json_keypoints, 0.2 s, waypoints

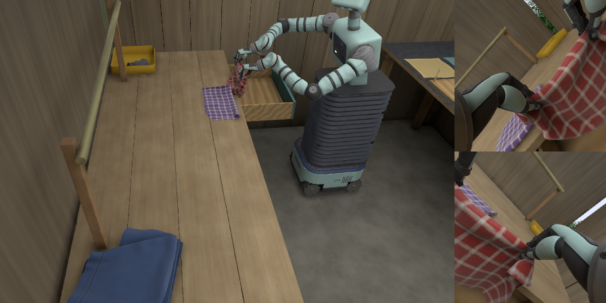R 687 -150 891, 43 0 -90, 90 -1 43, 0, tips 14 35 106, 18 45 106, 3 39 106. L 685 19 886, 41 -8 -91, -90 15 -42, 0, tips 13 -31 106, 18 -43 106, 3 -43 106. Base. Camera 1062 1789 1893, -13 -74 -66, -99 14 4
{"right": {"points": [635.6, -150.2, 999.1, 677.7, -149.7, 886.2, 695.8, -149.8, 894.8], "thumb": [14.0, 35.5, 105.7], "index": [18.3, 44.7, 106.3], "middle": [2.8, 38.5, 106.0]}, "left": {"points": [635.9, 28.4, 995.5, 676.0, 20.9, 882.2, 693.9, 17.9, 890.5], "thumb": [13.3, -31.4, 105.5], "index": [17.9, -43.3, 105.9], "middle": [3.3, -42.7, 106.4]}, "base": [0.0, 0.0, 0.000]}

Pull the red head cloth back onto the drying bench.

{"right": {"points": [626.8, -153.1, 1006.5, 668.8, -152.5, 893.7, 686.9, -152.7, 902.2], "thumb": [18.1, 76.7, 81.0], "index": [14.7, 15.9, 90.0], "middle": [5.5, 24.4, 96.8]}, "left": {"points": [627.1, 25.6, 1003.0, 667.1, 18.1, 889.7, 685.1, 15.1, 898.0], "thumb": [19.0, -71.9, 80.7], "index": [14.6, -16.0, 90.1], "middle": [4.5, -28.1, 97.6]}, "base": [-0.2, -0.2, 0.000]}
